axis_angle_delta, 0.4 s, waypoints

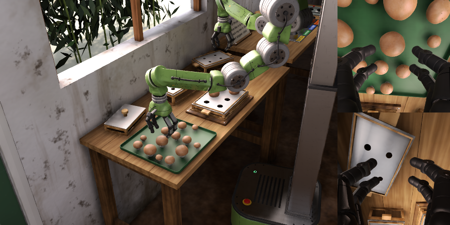R 428 -397 131, 0 0 -100, -97 26 0, 54, tips 18 -35 146, 18 35 146, -18 34 146, -18 -35 146. L 481 419 77, -1 -1 -100, 98 -17 0, 59, tips 18 37 147, 18 -38 146, -18 -38 146, -18 38 147. Base. Camera -37 1559 960, 33 -78 -54, -93 -36 -5

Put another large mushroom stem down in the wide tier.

right position: -0.1 -0.1 0.0; rotation: -1.00 0.04 -0.07 0.6; gripper: 5.4; thumb: 0.0 0.1 0.0; index: 0.0 -0.1 0.0; middle: 0.0 0.0 0.0; ring: 0.0 0.0 0.0
left position: -0.1 1.5 -0.4; rotation: 0.48 0.02 -0.87 0.7; gripper: 6.0; thumb: 0.0 0.0 0.0; middle: 0.0 0.0 0.0
base: 0.0 0.0 0.0
